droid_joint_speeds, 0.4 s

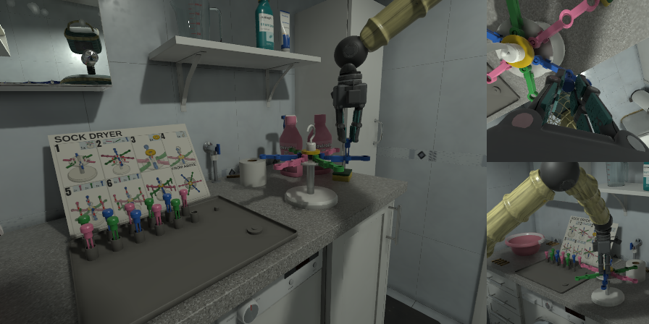R joints 157 48 2 112 122 56 73, 630 -492 213, 0 -1 -100, -78 -62 1, 20. Torso joints 752. Base. Camera 326 224 307, 71 -66 -22, -69 -72 -5

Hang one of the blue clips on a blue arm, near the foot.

[-0.13, 0.01, 0.00, 0.01, -0.08, -0.13, 0.05, 1.00, 0.000, 0.000, 0.000, 0.000]
